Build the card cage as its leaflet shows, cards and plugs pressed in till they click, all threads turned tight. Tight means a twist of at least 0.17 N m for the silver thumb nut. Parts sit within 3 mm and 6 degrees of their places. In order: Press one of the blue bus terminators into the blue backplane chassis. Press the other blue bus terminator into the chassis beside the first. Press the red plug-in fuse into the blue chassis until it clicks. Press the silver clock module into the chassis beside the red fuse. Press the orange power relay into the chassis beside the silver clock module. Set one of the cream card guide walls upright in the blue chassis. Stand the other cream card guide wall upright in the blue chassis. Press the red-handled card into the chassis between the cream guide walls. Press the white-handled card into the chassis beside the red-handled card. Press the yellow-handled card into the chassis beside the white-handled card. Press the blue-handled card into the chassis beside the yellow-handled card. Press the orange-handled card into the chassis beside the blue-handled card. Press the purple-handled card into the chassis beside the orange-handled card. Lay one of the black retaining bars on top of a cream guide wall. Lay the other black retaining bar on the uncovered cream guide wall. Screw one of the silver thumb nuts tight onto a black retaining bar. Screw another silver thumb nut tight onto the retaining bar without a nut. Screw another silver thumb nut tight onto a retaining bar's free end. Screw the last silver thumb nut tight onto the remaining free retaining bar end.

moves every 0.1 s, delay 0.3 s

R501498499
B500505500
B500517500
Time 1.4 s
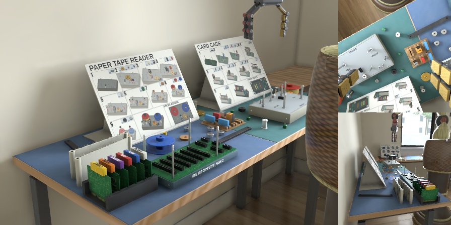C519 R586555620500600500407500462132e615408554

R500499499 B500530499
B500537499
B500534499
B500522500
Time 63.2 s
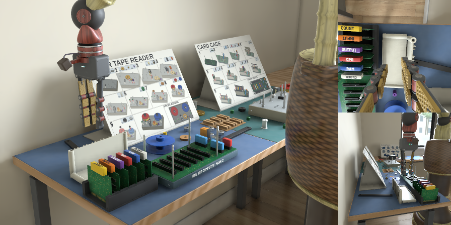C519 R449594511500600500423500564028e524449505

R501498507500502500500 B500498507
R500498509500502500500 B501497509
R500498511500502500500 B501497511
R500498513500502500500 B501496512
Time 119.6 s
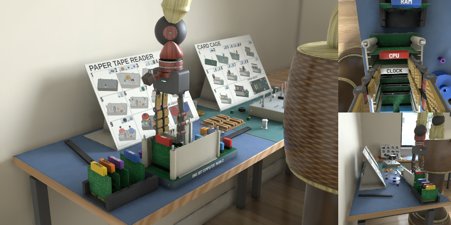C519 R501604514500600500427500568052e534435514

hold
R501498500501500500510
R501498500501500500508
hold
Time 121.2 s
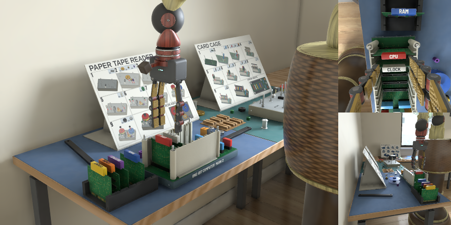C519 R496594510500600500427500568060e538429510

R461495468
R463490468499502501500
R462487468
R463490468
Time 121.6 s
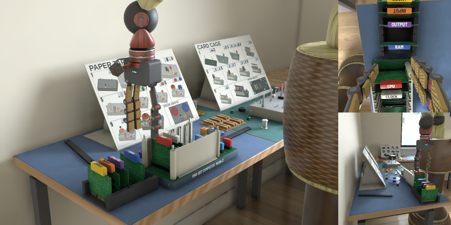C519 R481595498501600500428500570065e534434503

R465497471500501501500
R471505476
R483512486
R495515496
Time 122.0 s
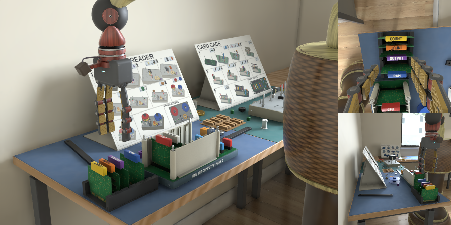C519 R463591483501600500430500571065e529442495

R502510501
hold
hold
hold
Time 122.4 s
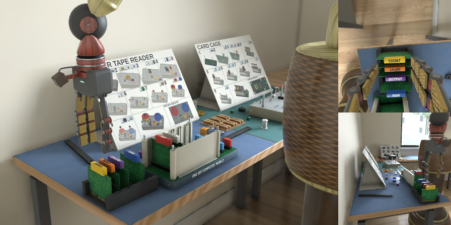C519 R456597478501600501430500572065e525448492

R501509500
R501518500499501500500
R501522500
R500518500
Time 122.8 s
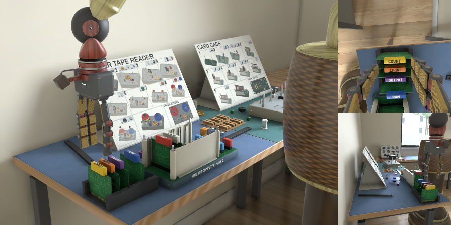C519 R456597478500600500430500572065e525449492

R502515501
R503512501
R501506500
hold
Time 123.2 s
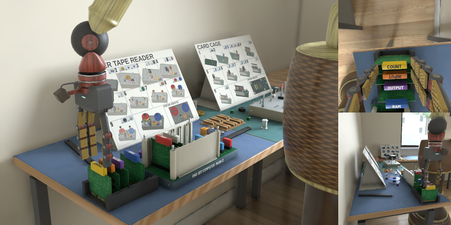C519 R456605478500600499431501572065e523454492

hold
hold
hold
R502498500500500501460
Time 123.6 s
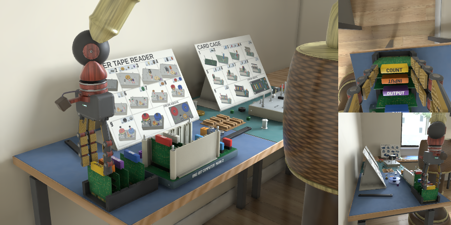C519 R456609478500600499431501572065e521457492

R502498500500500501460
R502498500500500500460
hold
R501498501500500500460
R501498501500500500460
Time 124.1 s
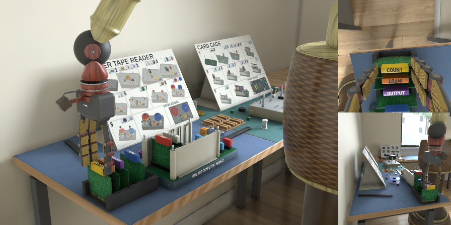C519 R456609478500600499431500572062e522457492

R501498500500500500490
R502498500500500500490
R502498500500500500490
hold
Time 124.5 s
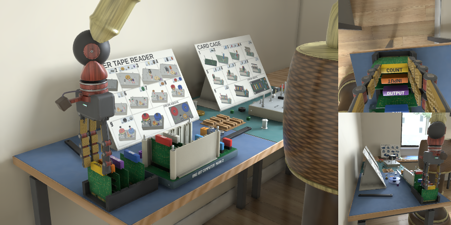C519 R456609478500600499431500572053e522457492

R502497500
R502488500
R501477501
R501462501
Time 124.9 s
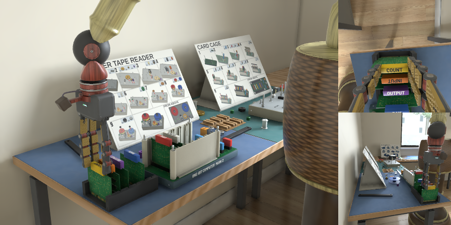C519 R456609478500600499431500572052e522457492

R502453501
R503446501
R506446504500499500500
R519458514
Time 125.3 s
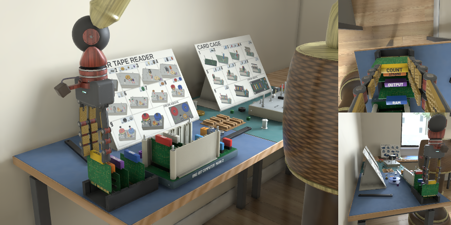C519 R456596478500600499431500572052e526447493

R534474526
R543485534500499499500
R543487536
R544489536501499499500
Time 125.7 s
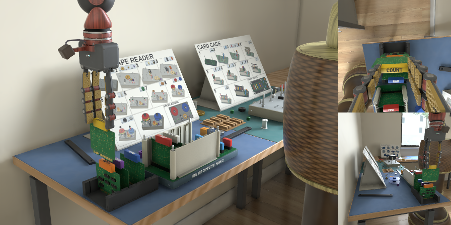C519 R461580482499600499430500572052e533436495

R544490535501499499500
R544490535
R544491536501499499500
R544493537
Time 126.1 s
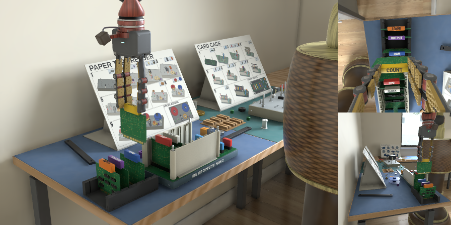C519 R479576497499600499429500571052e542424503

R543497535501499499500
R537506530
R529516524500499499500
R516522513
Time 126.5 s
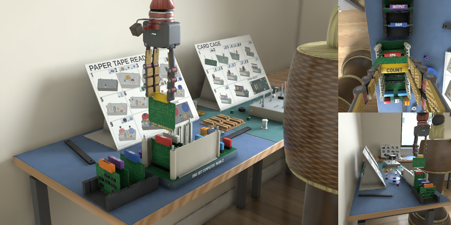C519 R499573513499600499428500570052e554414513

R506521505
R502512500501500500500
hold
hold
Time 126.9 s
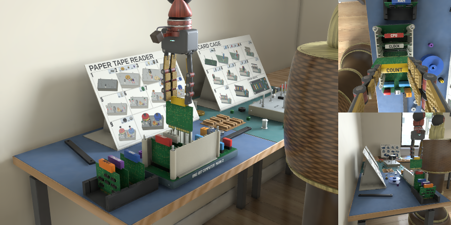C519 R506581520501600499428501569052e551417517

R502498500
hold
R500503500
R500507500
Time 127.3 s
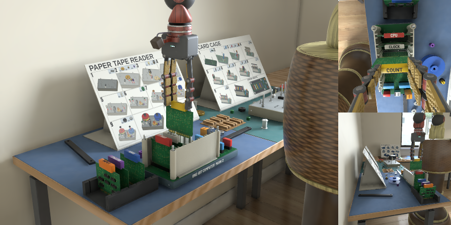C519 R507582520500600500428500569052e551418517

R501509500
R501508500
R502508501
R502512501
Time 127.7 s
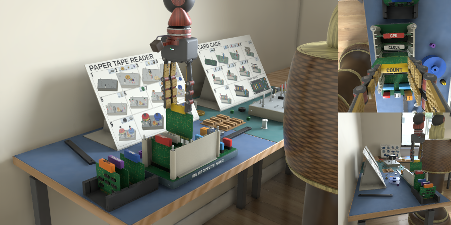C519 R506585520501600500428501569052e549420517

R502518500
R502523500
R501523500
R501520500
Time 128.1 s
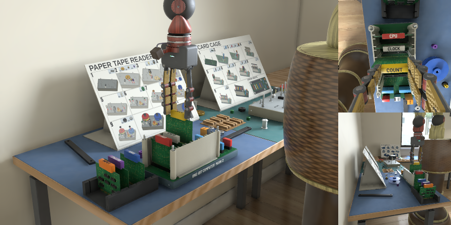C519 R506591520500600499428501569052e545424518

R502514500
R502509500
R502507500
R502507501
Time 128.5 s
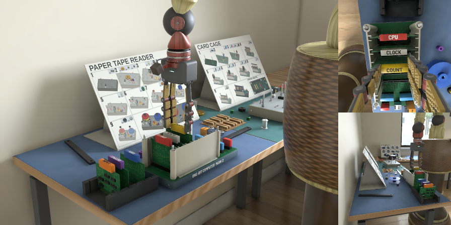C519 R506600520501600500428501569052e539431518

R502509501
R502512501
R502514500
R502515500
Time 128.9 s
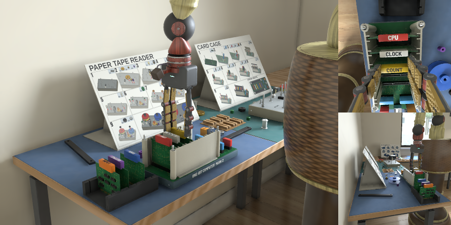C519 R506603520500600500428500569052e538433518

R502515501
R502514502
R502511501
R504510500
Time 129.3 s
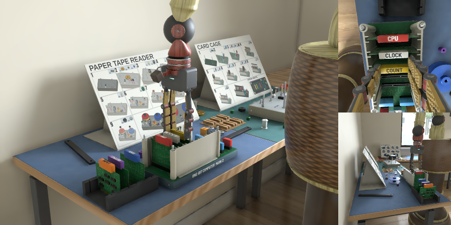C519 R506605520500600500428500569053e536435518

R503505500
R503500501
R503499501
hold
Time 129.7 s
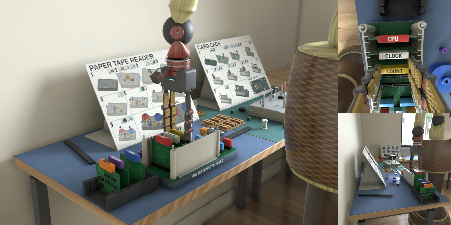C519 R506605520501600499428501569052e537435518

hold
R502498500
Re494500501
R501497500
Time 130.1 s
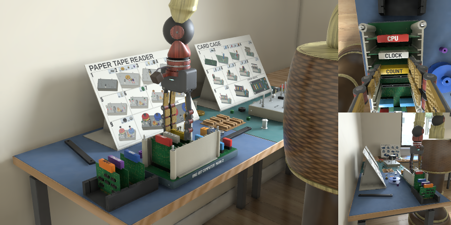C519 R506605520501600499428501569052e537435518

hold
hold
R502498500
R502498500500500501510
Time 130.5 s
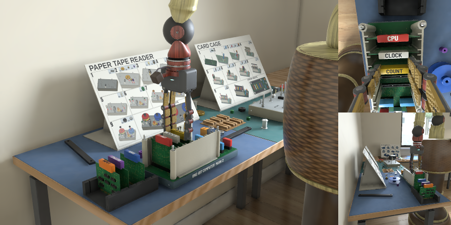C519 R506605520501600499428501569052e536435518

R502499500500500501508
hold
hold
hold
